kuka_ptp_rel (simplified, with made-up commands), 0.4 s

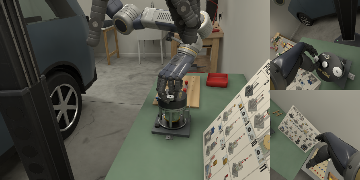R joints 93 49 -53 121 61 -100 1, 369 -394 1247, 0 0 -100, 100 0 0, 96, tips 15 -12 123, 21 106 124, 4 106 125, -13 107 122, -28 104 102. L joints -13 46 -34 42 60 -93 -106, 432 -66 993, 0 0 -100, 76 65 -1, 27, tips 15 -26 124, 24 -68 126, 6 -68 126, -10 -40 66, -22 -39 59. Torso joints 817. Base. Camera 389 -649 1288, -11 90 -42, 99 8 -8

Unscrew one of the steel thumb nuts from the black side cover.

R: PTP_REL {A1 -0.01, A2 0.00, A3 -0.01, A4 -0.23, A5 -0.01, A6 0.10, A7 -0.16}
L: PTP_REL {A1 -0.21, A2 0.19, A3 0.07, A4 -0.26, A5 0.02, A6 0.03, A7 0.05}
L: GRIP(20.3)
L: SET_thumb({thumb_x 0.0, thumb_y -5.3, thumb_z -0.1})
L: SET_index({index_x 0.0, index_y 6.1, index_z 0.0})
L: SET_middle({middle_x 0.0, middle_y 6.1, middle_z 0.0})
